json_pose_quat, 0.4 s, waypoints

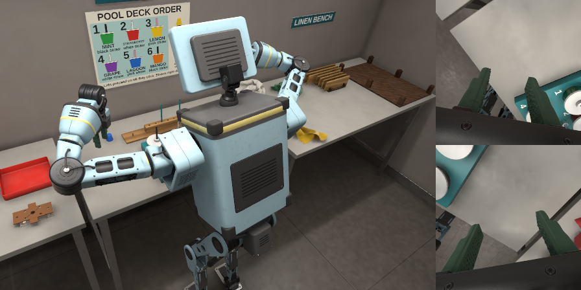R 375 -270 287, 0 0 -100, 73 -68 0, 70. L 334 410 265, 0 0 -100, 70 -72 0, 46. Base. Camera -671 648 1086, 59 -49 -64, -58 -81 9
{"right": {"position": [0.375, -0.270, 0.287], "rotation": [0.001, 0.918, 0.397, 0.000], "gripper": 0.070}, "left": {"position": [0.334, 0.410, 0.265], "rotation": [0.001, 0.927, 0.376, 0.000], "gripper": 0.046}, "base": [0.000, 0.000, 0.000]}

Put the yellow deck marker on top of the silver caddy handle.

{"done": true}
